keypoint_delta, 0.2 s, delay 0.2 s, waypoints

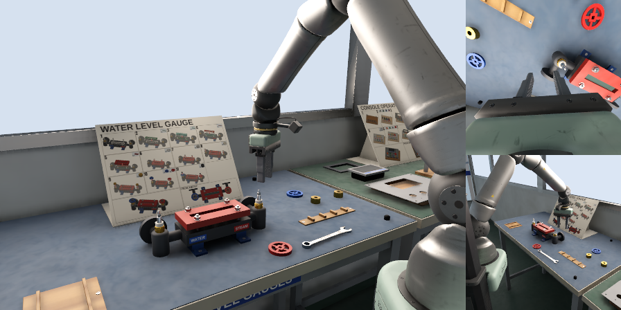R 88 280 892, 0 100 0, -48 0 -88, 41. Camera 1262, 0 24 97, 100 0 0

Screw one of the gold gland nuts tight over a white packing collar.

R594509566503499504499500497
